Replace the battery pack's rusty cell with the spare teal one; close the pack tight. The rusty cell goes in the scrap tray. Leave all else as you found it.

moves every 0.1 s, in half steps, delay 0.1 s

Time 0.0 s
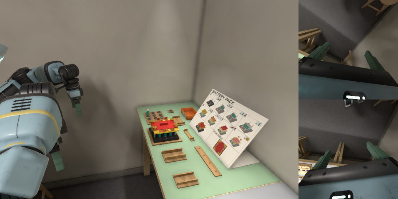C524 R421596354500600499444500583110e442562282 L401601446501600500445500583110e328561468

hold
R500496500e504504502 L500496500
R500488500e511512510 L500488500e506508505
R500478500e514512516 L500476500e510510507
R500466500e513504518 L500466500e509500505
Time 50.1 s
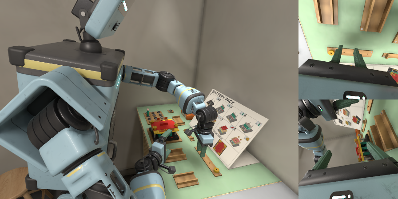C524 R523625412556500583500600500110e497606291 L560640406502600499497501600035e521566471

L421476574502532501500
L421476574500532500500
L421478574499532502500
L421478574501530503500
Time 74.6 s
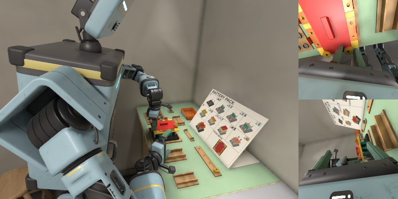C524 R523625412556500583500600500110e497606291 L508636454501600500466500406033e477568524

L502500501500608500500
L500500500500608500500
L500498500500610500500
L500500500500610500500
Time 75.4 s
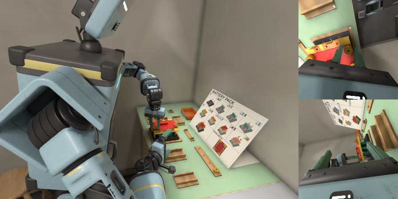C524 R523625412556500583500600500110e497606291 L508636454501600500409501541033e479563524

L500500500500608500500e507486499
L500500500500608500500
L500500500500610500500
L500498500502610501500
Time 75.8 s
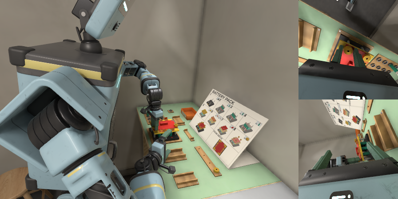C524 R523625412556500583500600500110e497606291 L508636454501600500467501594033e481561524

L500500500502608501500e508486497
L500500500500608500500
L502500501500608500500
L500502500502602501500
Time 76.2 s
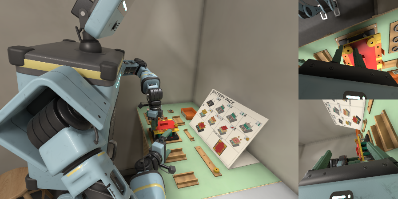C524 R523625412556500583500600500110e497606291 L508636454501600500547500588033e482558524

L500500500500570500500e508488497
L500500500500532500482
L500500500500506500500
L500500500500488500500
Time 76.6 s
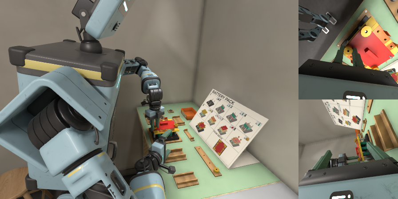C524 R523625412556500583500600500110e497606291 L508636454501600500579499561026e483556523

L500498500500450500500
L500498500500412500500
L500498500500394500500
L500498500500390500500
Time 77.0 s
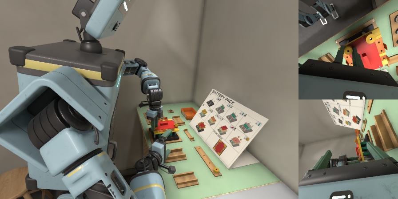C524 R523625412556500583500600500110e497606291 L508636454501600500544500590025e482558524

L500498500500390500500e495508502
L500498500498390499500
L500498500498390499500
L500498500500392500500
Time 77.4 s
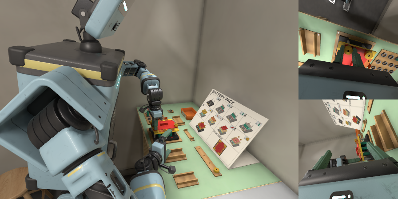C524 R523625412556500583500600500110e497606291 L508636454501600500464500593025e481560524

L500498500498392499500e496506500
L500498500498390499500
L500498500498390499500
L501498498498392499500
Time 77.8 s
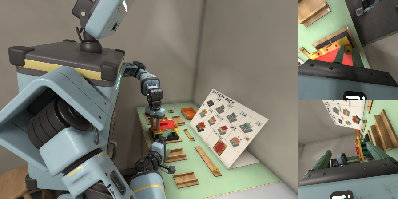C524 R523625412556500583500600500110e497606291 L508636454501600500407501537025e480562524

L501498498498392499500
L501498498498390499500e496506500
L501498498500390500500
L501498498500392500500
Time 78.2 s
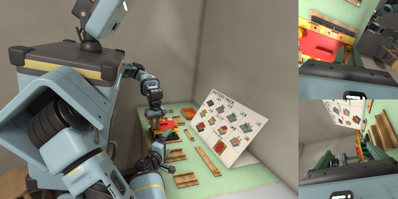C524 R523625412556500583500600500110e497606291 L508636454501600500410500457025e478565524

L501498498498392499500
L501498498498390499500e493506501
L501498498500390500500
L501498498500392500500
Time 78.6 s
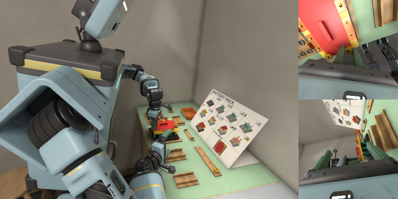C524 R523625412556500583500600500110e497606291 L508636454501600500470500405025e477567524

L501498498498392499500
L501498498498390499500
L501498498500390500500e496506500
L500496500500390500500
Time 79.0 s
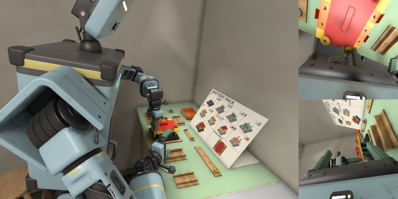C524 R523625412556500583500600500110e497606291 L508636454501600499550499413025e475570524

L500496500500392500500
L500498500500400500500
L500498500500436500500
hold
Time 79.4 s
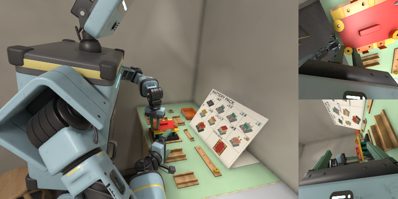C524 R523625412556500583500600500110e497606291 L508635454501600500596499471025e474572524

hold
hold
L500498500500542500500e505488503
L499498502500582500500
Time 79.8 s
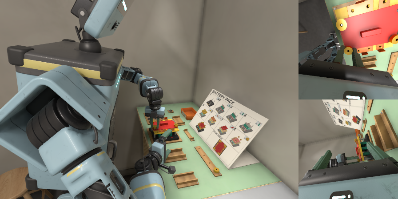C524 R523625412556500583500600500110e497606291 L508635454501600500596499471025e474572524

L499496502500596500500
L500496500500598500500
L500496500500598500500
L500496500500598500500e505484503
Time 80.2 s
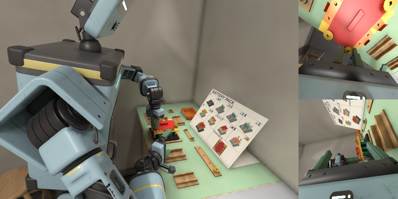C524 R523625412556500583500600500110e497606291 L508634454501600499552499415025e475570524

L499496502500600500500
L499496502501600498500
L500498500500598500500
L500496500500598500500
